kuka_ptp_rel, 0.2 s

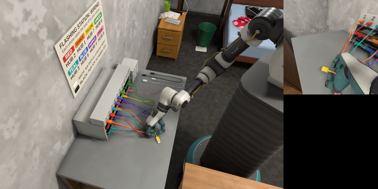R joints -6 23 94 31 -43 31, 446 -324 808, 18 43 -88, 92 -39 0, 10, tips 18 29 106, 18 65 108, 6 43 74, -10 40 66, -21 39 60. Torso joints 438. Base. Camera 874 10 1768, -45 -47 -76, -72 69 0

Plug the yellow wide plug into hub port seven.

PTP_REL {A1 0.72, A2 -0.79, A3 -2.12, A4 0.35, A5 1.09, A6 -1.51}
GRIP(10.4)
